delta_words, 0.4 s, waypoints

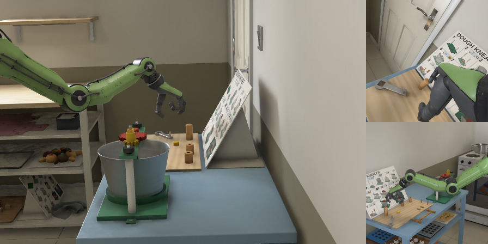R -58 459 1964, 0 100 0, 91 0 41, 36, tips 16 11 116, 15 81 114, 6 43 74, -10 40 67. Base. Camera 571, -1 24 97, 100 3 0

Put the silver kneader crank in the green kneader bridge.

R left 30 down 36 away 73 ccw 11 close 21t502518488i503483490m500500498r500500497 B500500500
